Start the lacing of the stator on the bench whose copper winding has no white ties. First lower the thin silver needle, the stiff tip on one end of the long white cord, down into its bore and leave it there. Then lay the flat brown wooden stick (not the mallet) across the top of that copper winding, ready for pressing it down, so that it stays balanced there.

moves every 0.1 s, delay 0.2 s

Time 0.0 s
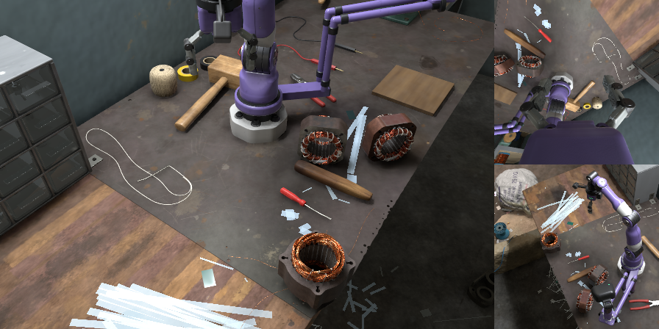C544 R489594406500600499401500485082

hold
R499502501500499500497
R497506503500498500488
R492513506500496500500
R487522510500493500475
R483530513500490500500
R480536516500488500486
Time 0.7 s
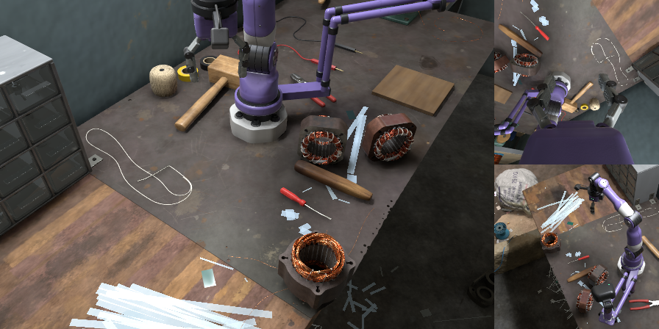C544 R487597408500600499402500482072

R477540518500487500500
R477541519500486500485
R477542519500486500500
R477542518501487501488
R478543517501487501500
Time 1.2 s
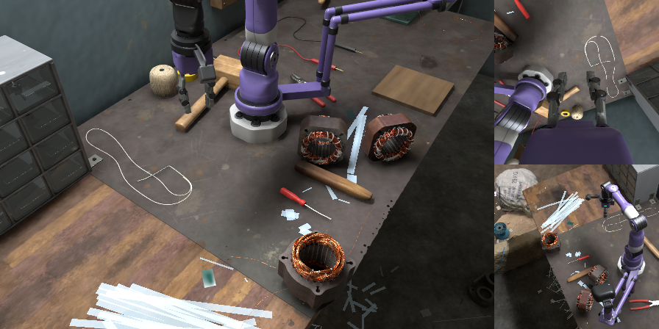C544 R476617416501600499408500460034

R480544516500487501491
R481545515500488501500
R483545514501488501500
R486541511501490501500
R489536509500492501500
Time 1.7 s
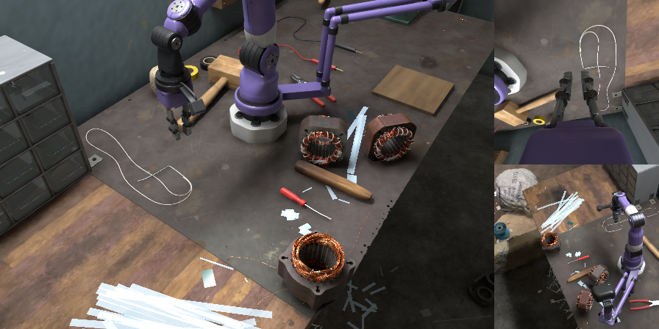C544 R463644426501600499422501437015

R492527506500494501500
R496517503500496501500
R498508501
hold
hold
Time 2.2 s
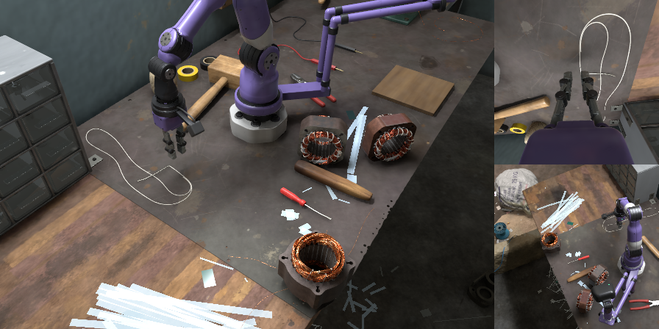C544 R459660430501600500430501429015

R499501500
R498508499
R497515499
R497521498500499501500
R497524498
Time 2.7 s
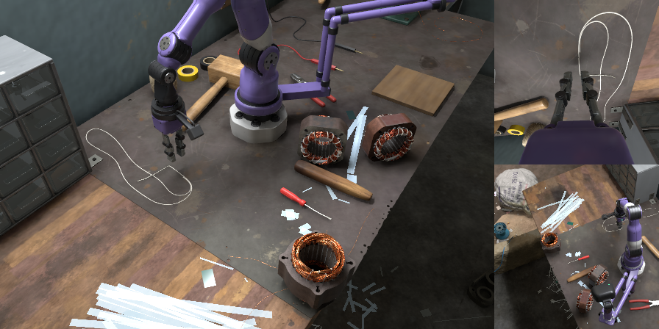C544 R458662429501600500430500429015

R498520499
R499514500500500500500
R500507500
hold
R500503500500500500493
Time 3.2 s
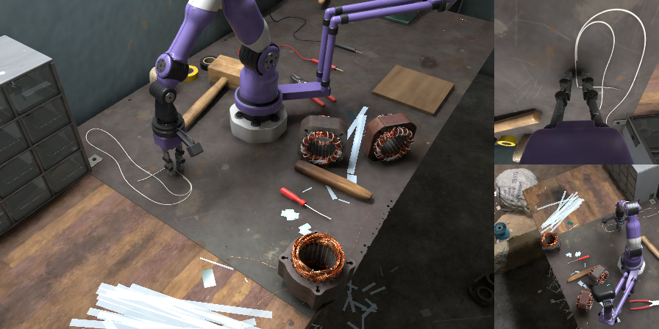C544 R457672429500600500431500428015

hold
hold
hold
hold
R501502501500500500497
hold
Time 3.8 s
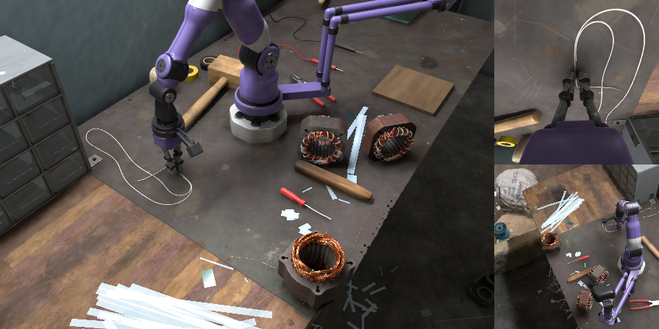C544 R457672429500600500431500428006

R500502500501500499507
hold
R500502500500500500500
R500503500
R500503500500500500495
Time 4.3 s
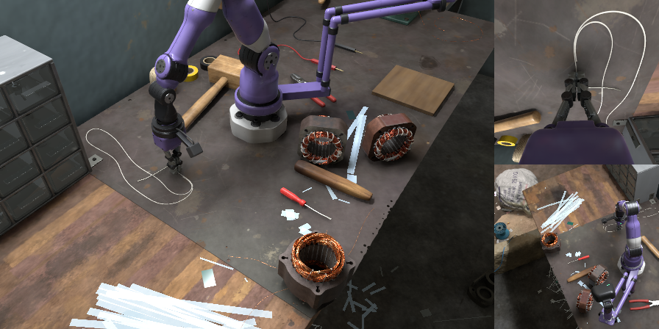C544 R457672429500600500431500428000

hold
hold
hold
hold
hold
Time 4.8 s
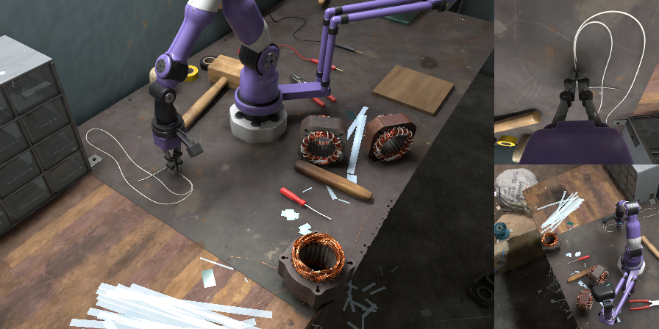C544 R457672429500600500431500428003

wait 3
R501500500
R501496500
R502487499
R502477498
R503468497500499500500
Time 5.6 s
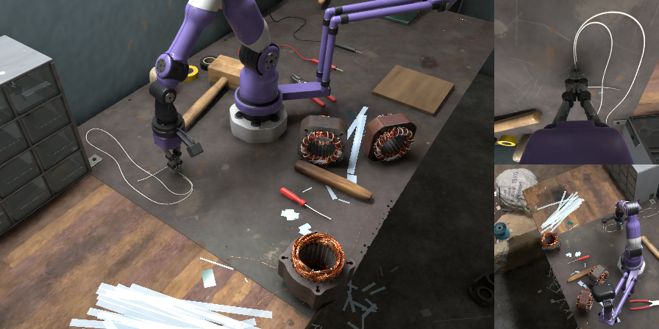C544 R457672429500600500431500428000

R503460496
R504454495500499500500
R505450494
R506450493500499499500
R508451492500498499500
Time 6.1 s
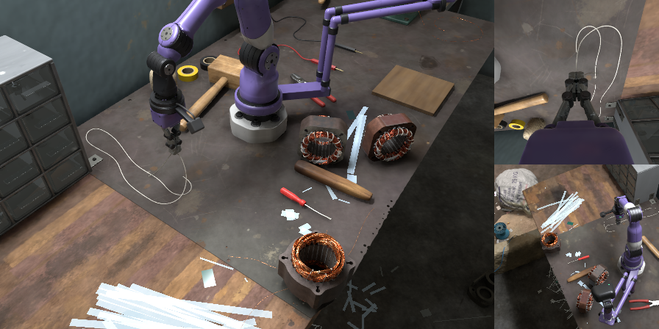C544 R459655427500600500431500427000

R511454489499498499500
R516458484498498499500
R522465478498498499500
R527473473497498499500
R531483469496498499500
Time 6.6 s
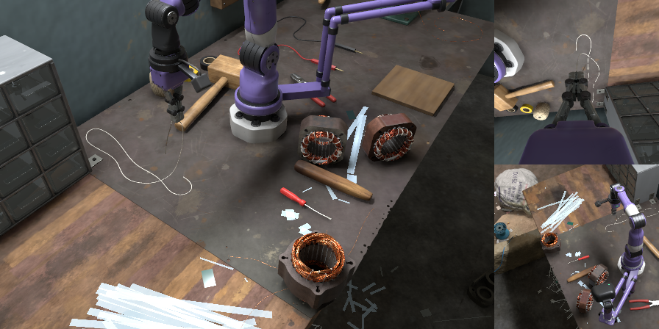C544 R465627421500600498434499425000

R534490466495498499500
R537496464494498498500
R538500464494498498500
R537501464494498498500
R537501463494498498500
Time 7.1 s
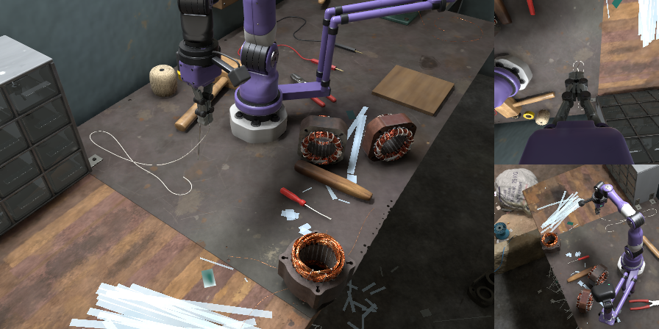C544 R482618404501600491436494423000

R538502463494498499500
R538502463493498499500
R538501463493498498500
R538500463494498498500
R538501463494498499500
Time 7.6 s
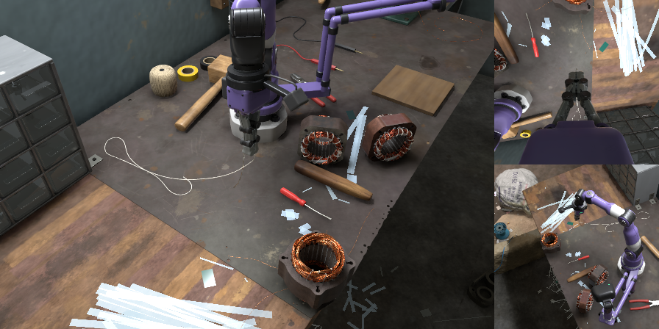C544 R502618384503598481439487422000

R537501464493498499500
R536500466494498499500
R533500468494498499500
R527501473495498499500
R520500479496499499500
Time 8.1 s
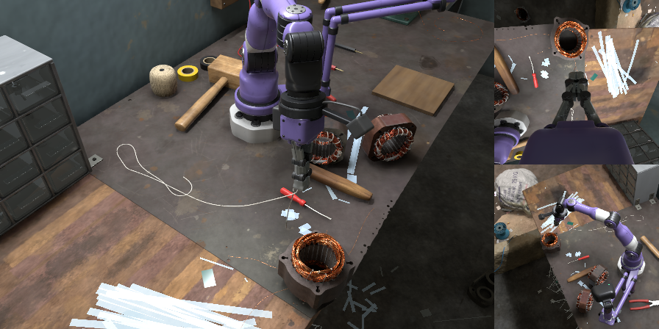C544 R522619364505596472442480421000

R513500487497499499500
R508500493
hold
R501499499
hold
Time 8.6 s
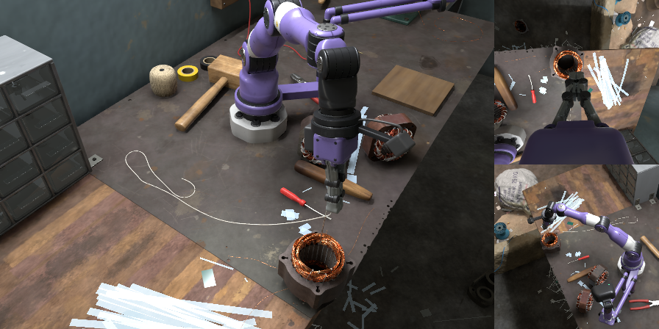C544 R532619355506594467443476421000

hold
hold
hold
hold
hold
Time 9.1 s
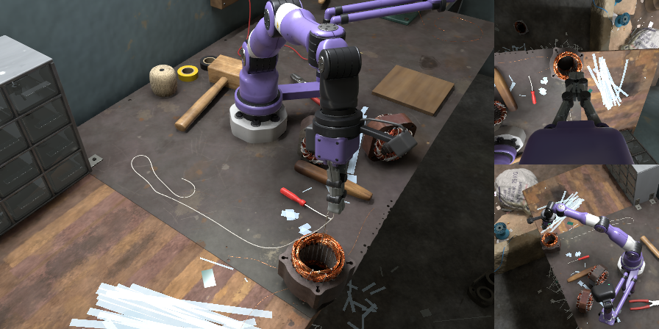C544 R532619355507594467443476421000

hold
hold
hold
hold
hold
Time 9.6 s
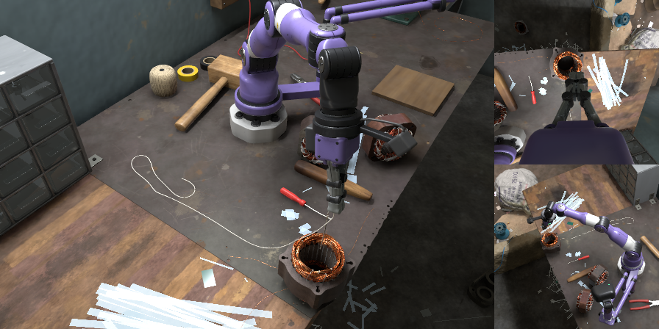C544 R532619355507594467443476421000

hold
hold
hold
hold
hold
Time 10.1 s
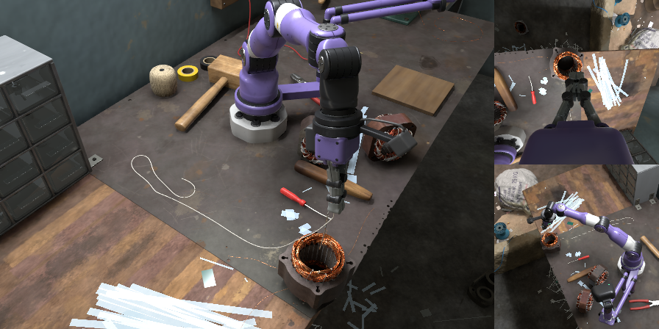C544 R532619355507594467443476421000

hold
R500506500
R500513500
R500521500
R499527500
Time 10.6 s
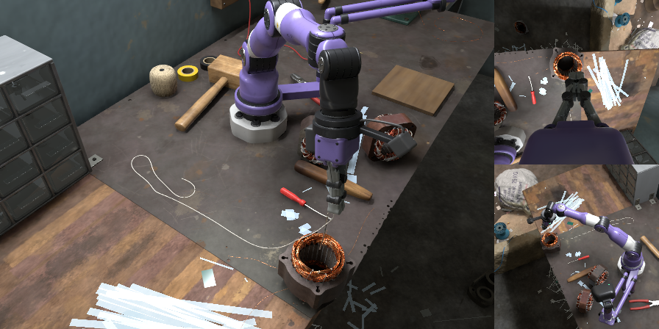C544 R532620355507594467443476421000

R499530500
R500531500
R500531500
R500530501
R499524501
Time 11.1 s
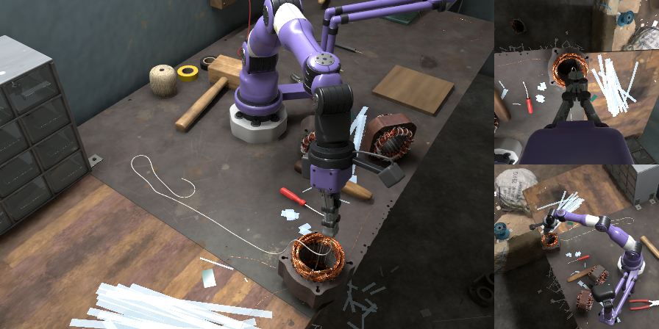C544 R532633354507594467443476421000

R499518501
R499514501
R499511501
R499507500
R500502500
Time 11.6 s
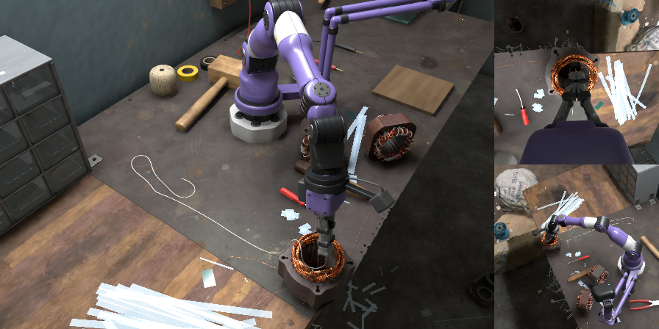C544 R532647355507594467443476421000

hold
hold
hold
R500500500500500500515
hold
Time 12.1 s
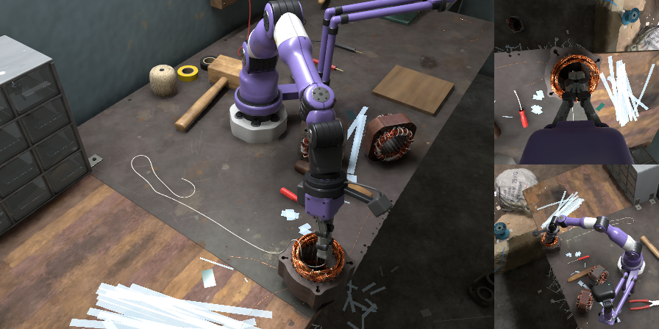C544 R532649355507594467443476421000

hold
hold
hold
hold
hold
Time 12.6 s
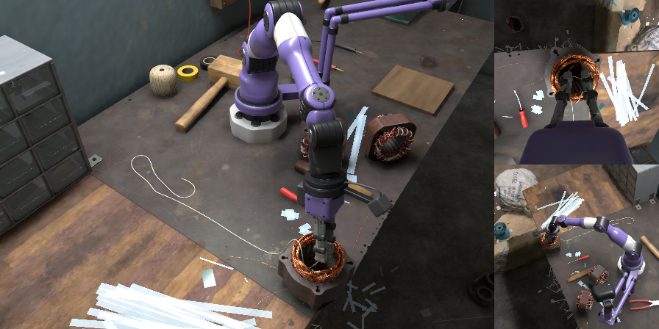C544 R532649355507594467443476421015

hold
hold
hold
hold
R500495500
R500489501500500500504
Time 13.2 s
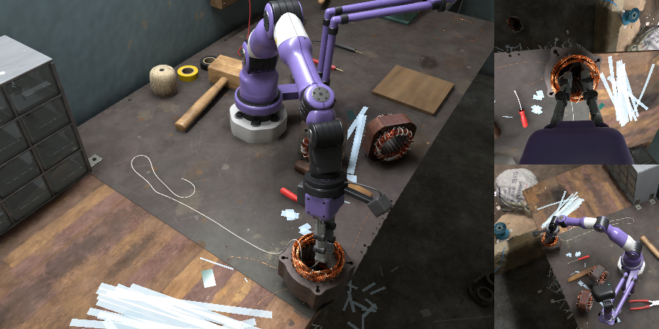C544 R532649355507594467443476421015

R502483506502500500500
R504479513503500501516
R508481524504500501500
R512487535506500501527
R514495542507500501500
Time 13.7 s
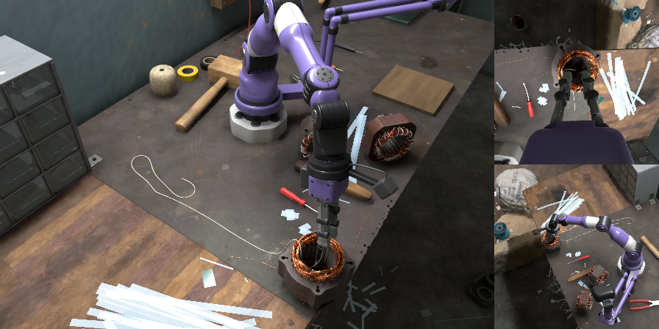C544 R533641359506595469443478421023

R515500546507500501507
R516502548507500502500
R516503548508500502500
R515503548508500501500
R515503548508500501500
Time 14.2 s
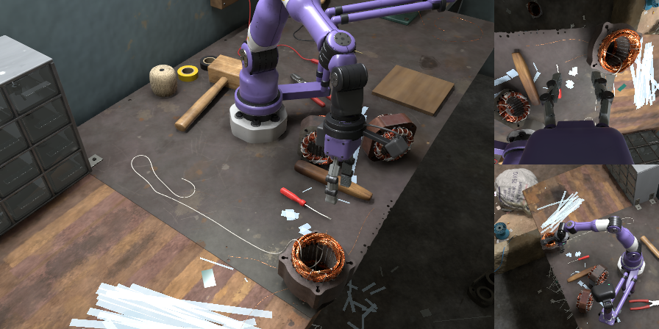C544 R541639383503598480444485419050

R516506548508500501500
R515511545508500501500
R512520538507499501500
R509529530507499501500
R506533520506500501500
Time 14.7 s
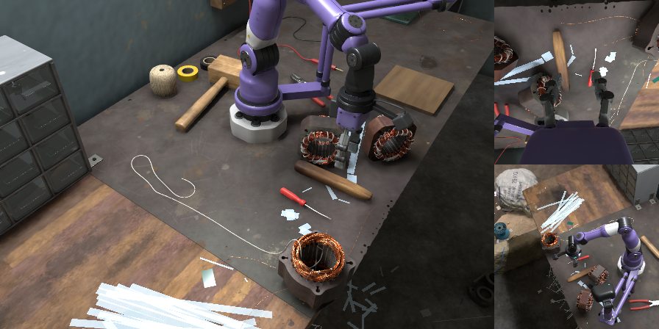C544 R549642406502600491444494418050

R503533511
R501525504502500500500
R501515501
R500506500
hold
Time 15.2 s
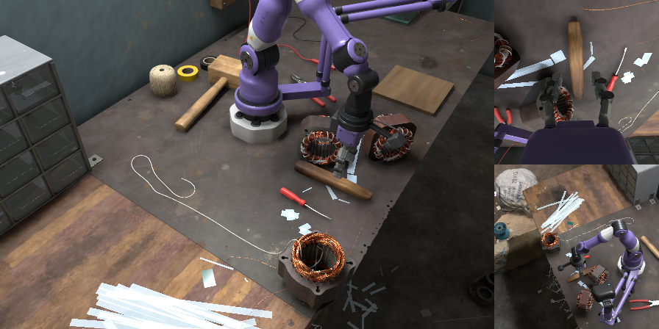C544 R552658415500600500444500417050

R500500500
hold
R500501500
R500506500
R500512500
R501519499
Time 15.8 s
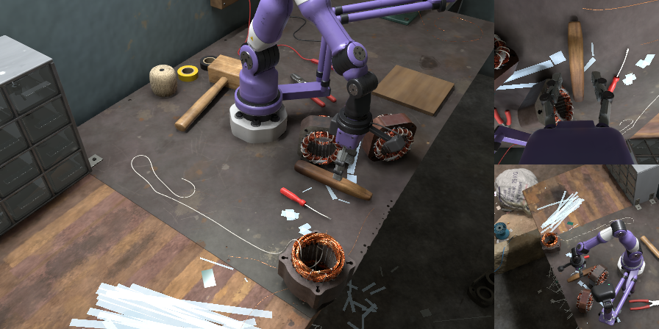C544 R552659416500600500444500417050

R501523499
R500520500
R499514501
R500507500
R500502500
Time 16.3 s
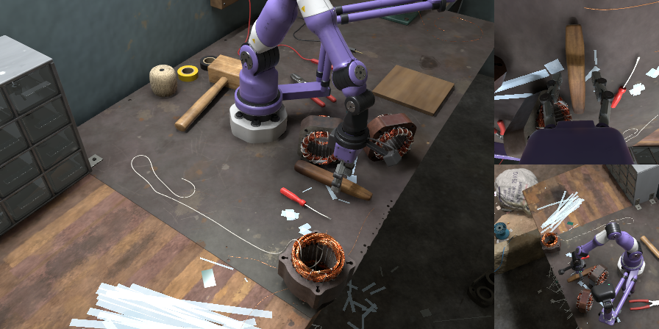C544 R552668415500600500444500417050

hold
R500500500501500500460
R500500500501500500460
R500500500500500500460
hold
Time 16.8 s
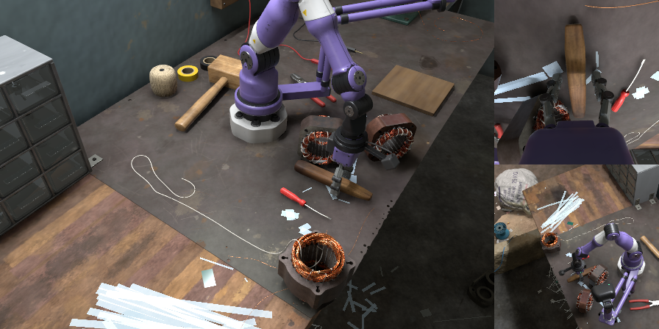C544 R552671415500600500444500417050

hold
R500500500500500500460
hold
hold
hold
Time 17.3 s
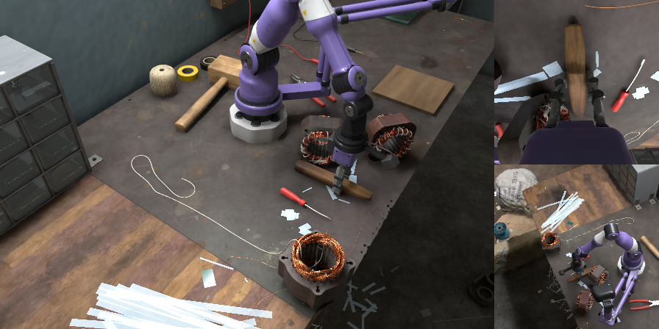C544 R552671415500600500444500417028

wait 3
R499497497
R499492493
R498482488500498500500
R496472485500496500500
R496463483499493500500
R496457482499491500500
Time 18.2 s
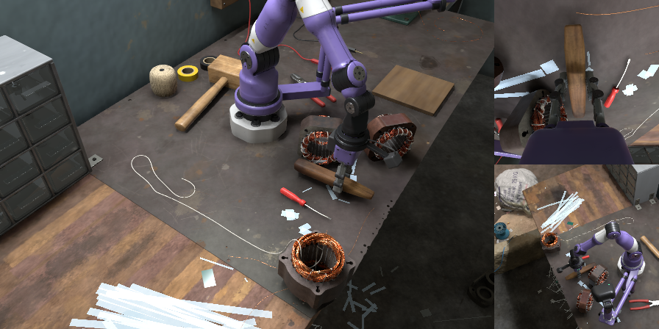C544 R551667412500600500445500416028

R495455480499488500500
R494458477499486500500
R493468473499484501500
R492479468499483501500
R491490464499482500500
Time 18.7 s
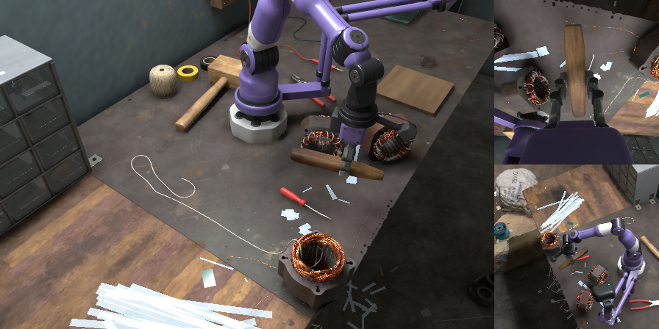C544 R549644402501600499462499407028

R491497462499482500500
R490502460498482500500
R490504460497482500500
R490506460498482500500
R491507461498483500500
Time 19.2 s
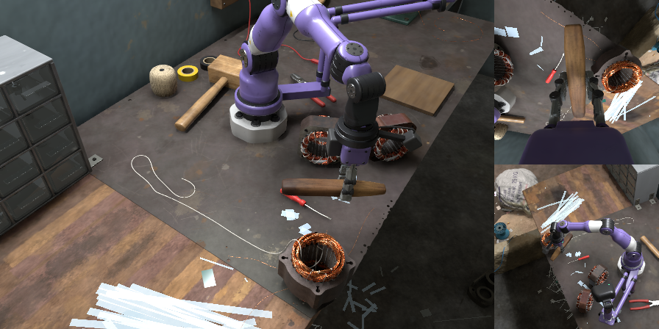C544 R543639382501600498495498400028

R492508466498485500500
R493508471498487501500
R495506480498491501500
R497503488499495500500
R499501494
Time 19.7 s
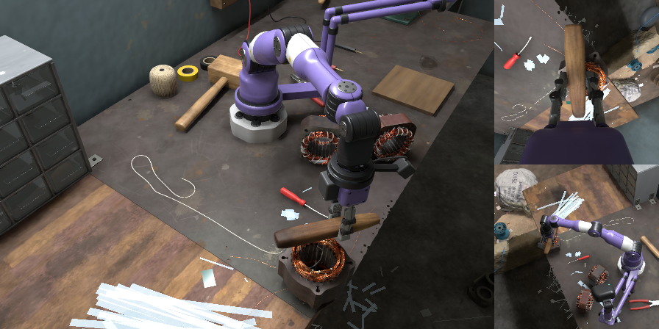C544 R538643362501600496526496404028

hold
hold
hold
R500503500
R500506500
R500508500
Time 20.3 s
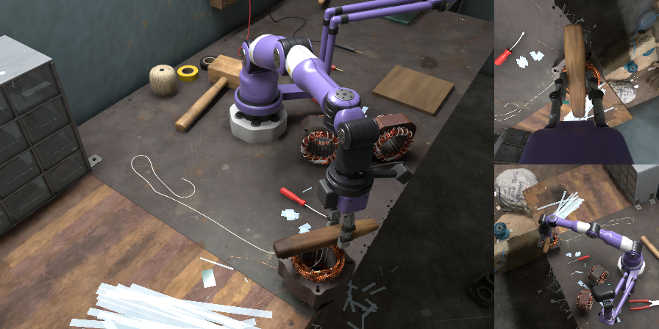C544 R538643360501600495529495404028

R500509500
R500507500
R500505500
hold
hold
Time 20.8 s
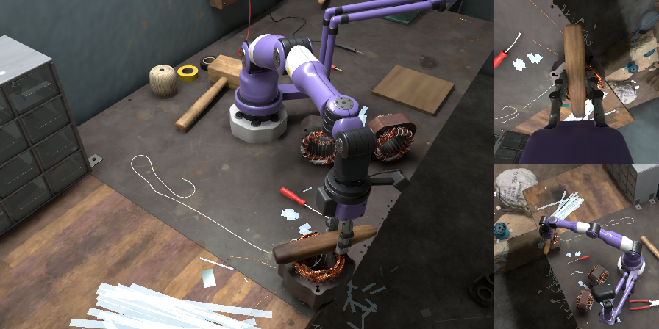C544 R538648360501600495529495404028

R500501500500500500518
hold
hold
hold
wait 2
R500499500
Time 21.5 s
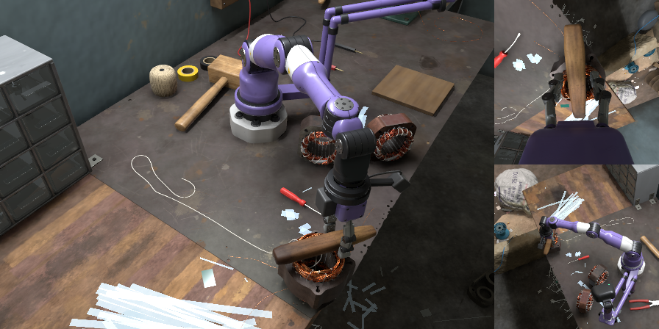C544 R538648360501600495529495404046

R500493500
R500485501
R499476506
R497469512
R494468520
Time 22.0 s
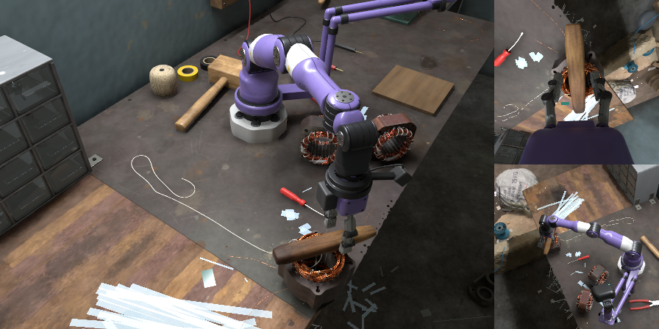C544 R537643360501600495529495404046

R492473525
R494480522
R496487515
R498494508
hold
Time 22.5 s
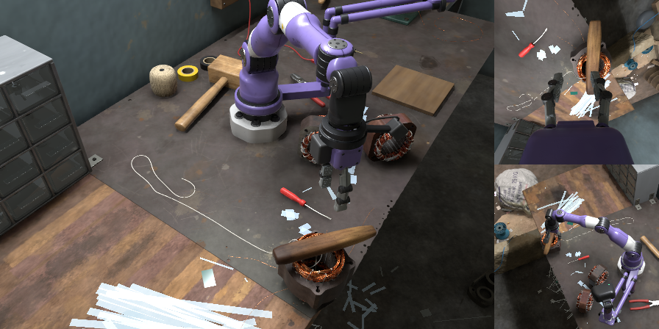C544 R535630370502600495529494404046

hold
hold
hold
hold
hold
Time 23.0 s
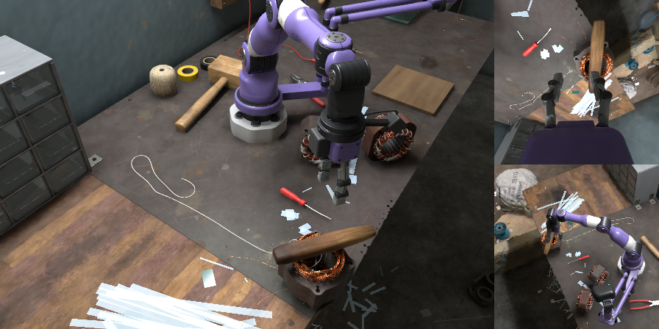C544 R534628372501600495529495404046

hold
hold
hold
hold
hold
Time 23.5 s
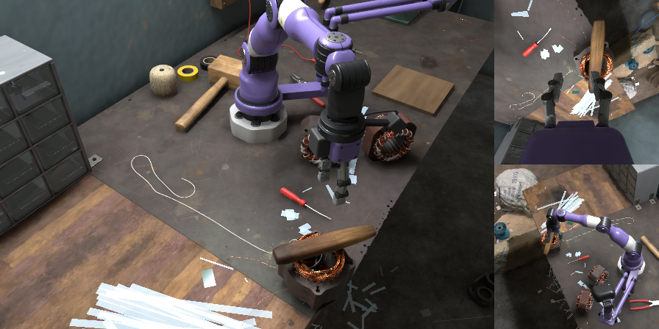C544 R534628372501600495529495404046

done
